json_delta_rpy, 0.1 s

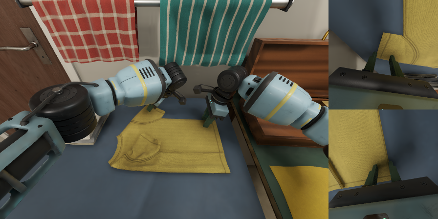R 594 -147 796, -1 19 -98, 100 1 -1, 30. L 663 81 804, 22 41 -88, -88 48 0, 36. Base. Head 3 46. Camera 217 4 1242, 70 4 -72, 5 -100 0

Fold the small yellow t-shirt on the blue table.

{"right": {"position": {"x": -0.1, "y": 0.6, "z": -0.8}}, "left": {"position": {"x": 0.4, "y": 0.5, "z": -1.5}}}
